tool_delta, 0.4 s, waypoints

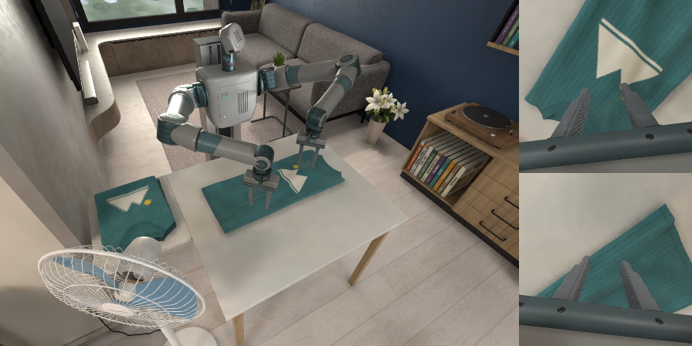R 27 869 713, -2 100 2, -97 -3 25, 56. L 257 868 976, -1 100 2, -97 -1 25, 56. Base. Camera 968, 2 70 72, 100 -3 0

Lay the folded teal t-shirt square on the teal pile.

R419425500502502446504 L513644502500502446504 B500500500
